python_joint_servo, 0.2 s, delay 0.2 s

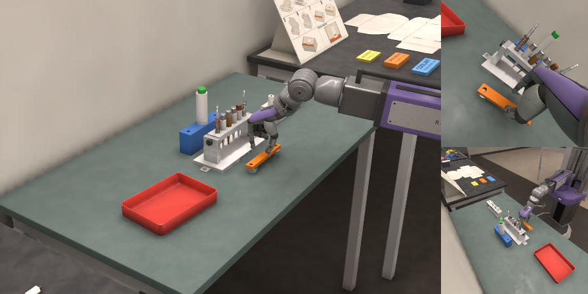R joints -21 95 69 -10 -60 18, 668 228 50, 0 0 -100, 99 11 0, 14, tips 15 24 122, 16 71 123, 6 36 86, -9 31 78, -18 32 69. Torso joints 459. Base. Camera -222 1408 824, 58 -67 -47, -75 -66 0
arm.servo_j([-0.372, 1.665, 0.069, -0.178, -1.045, 0.308])
arm.gripper.move(0.014)
arm.move_thumb(0.015, 0.024, 0.122)
arm.move_index(0.016, 0.071, 0.123)
arm.move_middle(0.006, 0.036, 0.086)
arm.move_ring(-0.009, 0.031, 0.078)
arm.move_little(-0.018, 0.032, 0.069)
torso.move(0.459)
base.move(0.000, 0.000, 0.000)

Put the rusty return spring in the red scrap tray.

arm.servo_j([-0.375, 1.668, 0.073, -0.179, -1.048, 0.310])
arm.gripper.move(0.019)
arm.move_thumb(0.015, 0.020, 0.123)
arm.move_index(0.016, 0.077, 0.124)
arm.move_middle(0.006, 0.039, 0.092)
arm.move_ring(-0.009, 0.032, 0.077)
arm.move_little(-0.018, 0.033, 0.071)
